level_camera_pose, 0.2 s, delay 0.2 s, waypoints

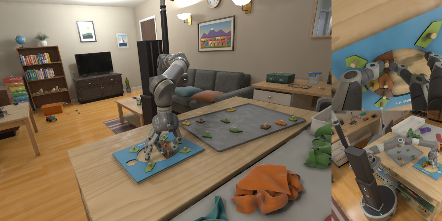R -25 435 745, 0 100 0, -98 0 -18, 7, tips 0 -17 175, 30 95 177, 0 14 178, -30 94 177. Base. Camera 476, -2 32 95, 100 8 0
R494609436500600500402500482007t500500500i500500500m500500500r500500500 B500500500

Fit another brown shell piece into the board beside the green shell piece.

R494609436500600500402500481014t500496500m500503500r500501500
